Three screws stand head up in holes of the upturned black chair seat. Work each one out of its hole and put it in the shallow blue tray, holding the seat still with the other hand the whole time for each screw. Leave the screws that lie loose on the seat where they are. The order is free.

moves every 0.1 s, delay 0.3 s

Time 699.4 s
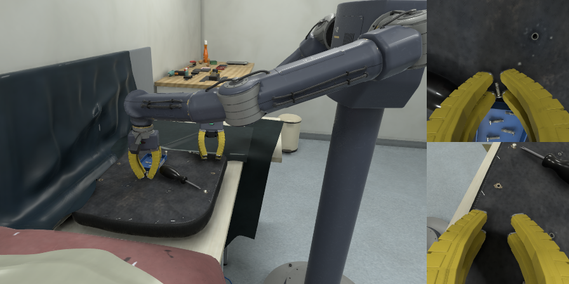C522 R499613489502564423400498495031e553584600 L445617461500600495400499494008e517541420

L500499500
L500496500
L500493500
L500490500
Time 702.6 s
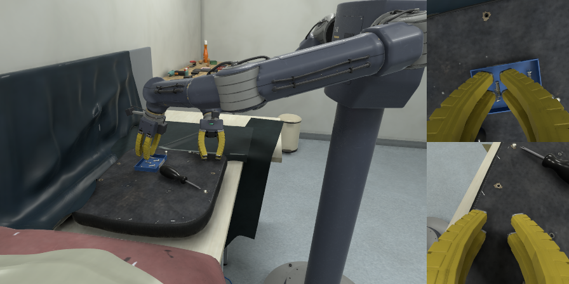C522 R499613489502564423400498495031e553584600 L440608481471595512538500593008e515533414

L499504500
L500502500500502500500
L500500500
hold
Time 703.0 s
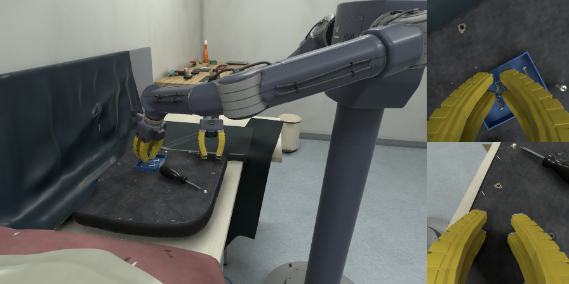C522 R499613489502564423400498495031e553584600 L439610482472594519557500582008e516535412

hold
L500502499
L501504498
hold
L500502499500500500510
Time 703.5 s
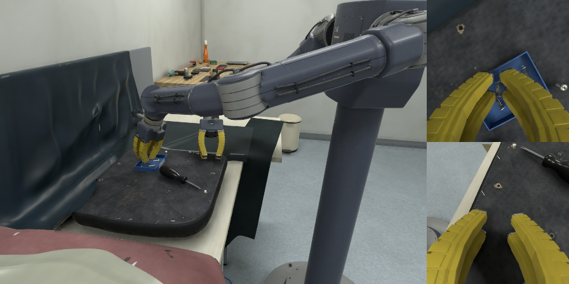C522 R499613489502564423400498495031e553584600 L439611482472594520558500582008e516535412

L500501500500500500506
L500501500
hold
hold
hold
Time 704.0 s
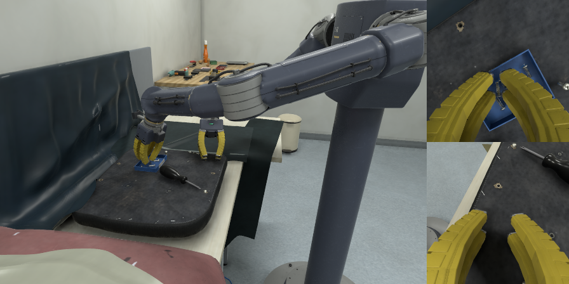C522 R499613489502564423400498495031e553584600 L440612482472594519558500582008e517536412

hold
L500497500
L500494500
L501491501500503499500
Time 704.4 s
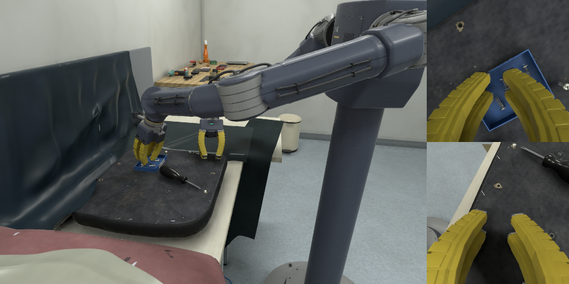C522 R499613489502564423400498495031e553584600 L440612482472594519558500582015e517536412

L502489504500508499500
L505486509499515499500
L509485513498522498503
L512487517497527497500
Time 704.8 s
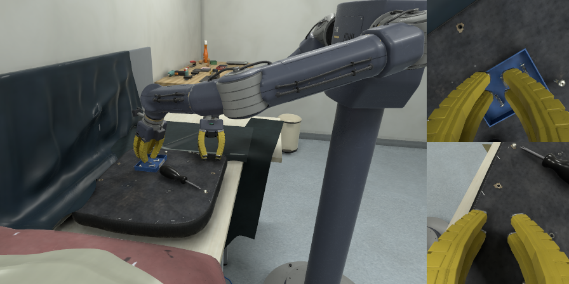C522 R499613489502564423400498495031e553584600 L440608482473594521562500579015e516534411

L513490518497529497500
L515494519497529498500
L515496520497530498500
L515499520496530499500
